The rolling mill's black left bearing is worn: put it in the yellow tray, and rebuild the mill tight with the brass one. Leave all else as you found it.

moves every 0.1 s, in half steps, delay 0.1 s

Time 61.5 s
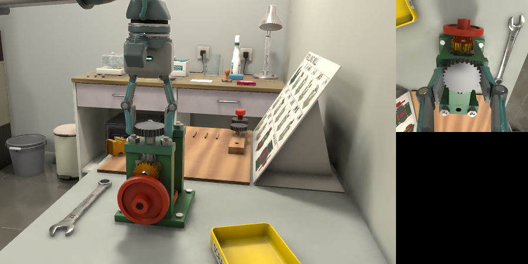C516 R475539395500600500400500493048e451484399

R502500500500364500500
R502500500500366500500
R502500500500366500500
R502500500500366500500
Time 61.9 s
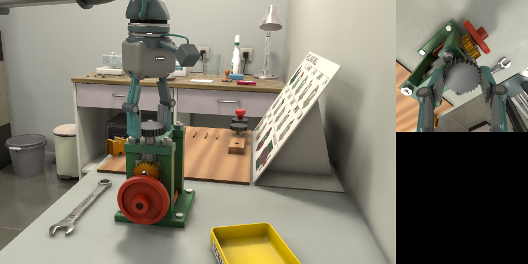C516 R475539395500600500436500423048e451484399

R502500500500364500500
R502500500500364500500
R502498500500366500500
R502498500500366500500
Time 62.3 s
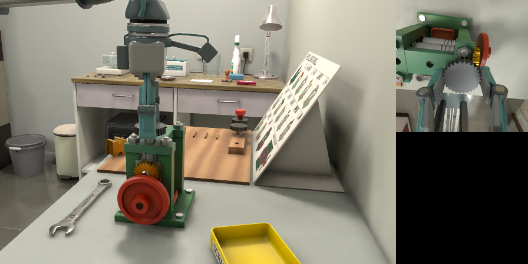C516 R475539395500600500511500401048e450484399

R502498500500366500500
R502498500500364500500
R502498500500364500500
R502498502500366500500
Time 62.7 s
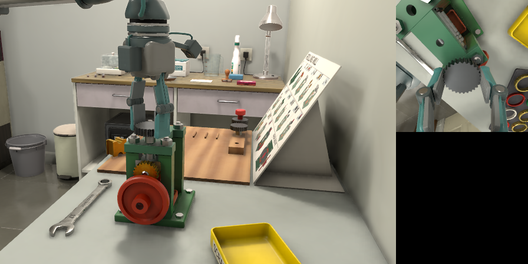C516 R475539395500600500579500439048e450484399

R500498502500366500500
R500498502500366500500
R500498502500364500500
R500498500500364500500
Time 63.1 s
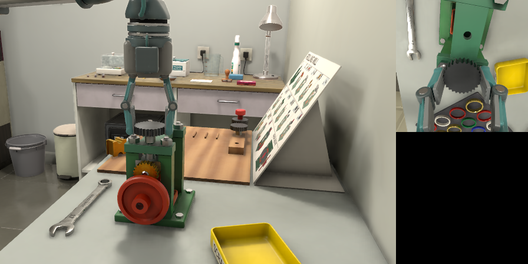C516 R475539395500600500599500515048e450484399

R500498500498368500500
R500498500498382500500
R500498500500400500510
R500500500500436500509
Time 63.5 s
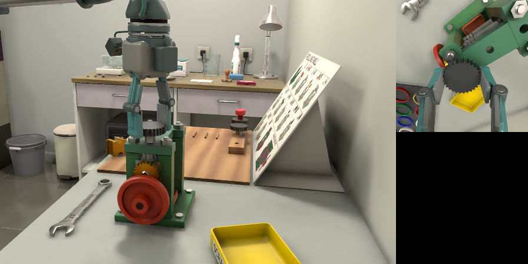C516 R475539395500600500560500580048e451484399

R500500500500468500500
hold
hold
hold
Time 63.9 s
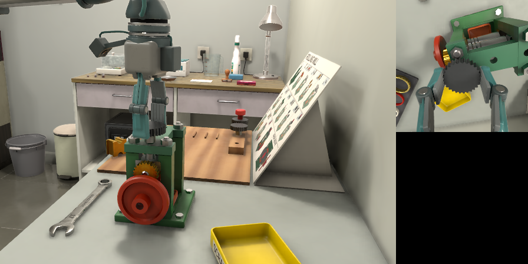C516 R475539395500600500535500594049e451484399

R500500500500506500500
R500500500500540500500
R500500500500580500500
R500500500500612500500
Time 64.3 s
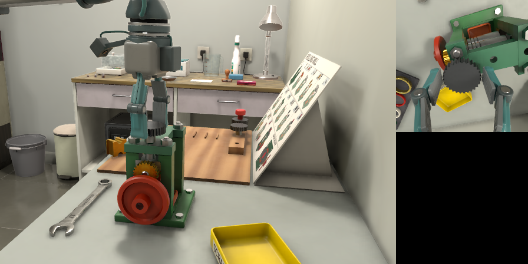C516 R475539395500600500540500591057e451484399

R500500500500626500500
R500500500500632500500
R500500500500634500500
R500500500500636500500
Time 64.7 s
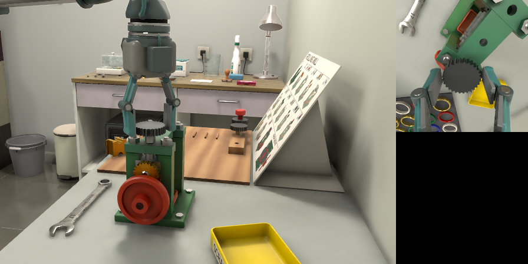C516 R475539395500600500590500543057e451484399

R500500500500636500500
R500500500500634500500
R500500500500634500500
R500500500500634500500
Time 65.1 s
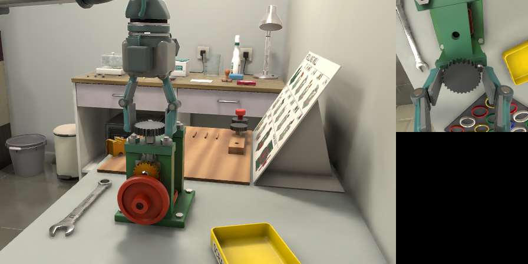C516 R475539395500600500594500465057e450484399

R500500500500634500500
R500500500500634500500
R500500500500634500500
R500500500500636500500
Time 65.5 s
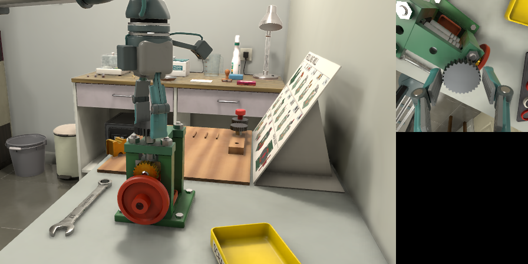C516 R475539395500600500540499408057e450484399

R500500500500636500500
R500500500500634500500
R500500500502634500500
R500500500502634500500
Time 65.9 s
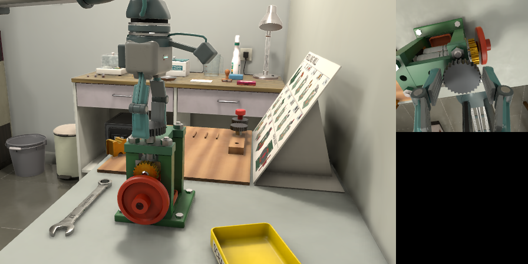C516 R475539395500600499461499408057e451484399

R500500500500634500500
R500500500500634500500
R500500502500636500500
R500500500500636500500
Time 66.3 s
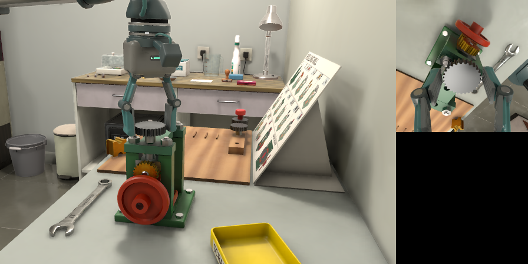C516 R475539395500600500407500464057e451484399

R500500500500634500500
R500500500500634500500
R500500500500634500500
R500500500500634500500
